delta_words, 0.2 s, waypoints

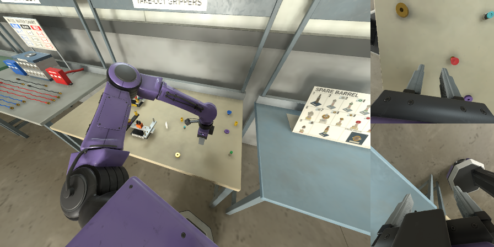R 525 447 -72, 0 100 0, -75 0 -66, 94. L 95 578 394, -1 100 0, 31 1 95, 37. Base. Head 34 48. Camera 668, 0 75 66, 100 0 0

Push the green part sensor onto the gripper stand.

R right 0 tipaway 0 L right 63 down 9 near 19 tipright 1 B500500500
